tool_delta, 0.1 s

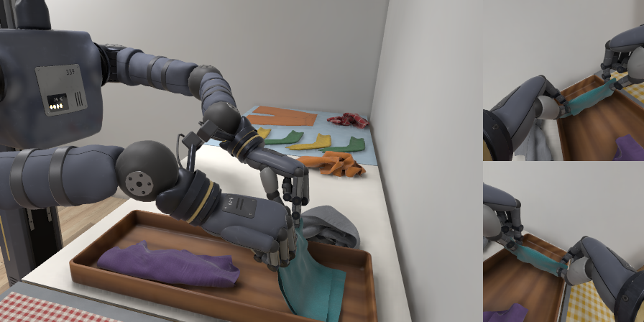R 65 298 422, 37 91 19, 92 -32 -23, 0, tips 16 38 123, 17 53 124, 7 45 63, -10 43 56, -22 42 51. L 97 298 534, 21 91 -37, -89 33 31, 0, tips 14 -39 126, 17 -53 126, 6 -45 63, -10 -43 56, -22 -42 51. Base. Camera 401, 1 34 94, 100 -4 0

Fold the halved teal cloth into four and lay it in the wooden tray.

R500495502501500500501t501513495i502488495m500500500r500500500l501499501 L500505501499500500500t502478492i504522491m500501501r500500500l500500500 B500500500
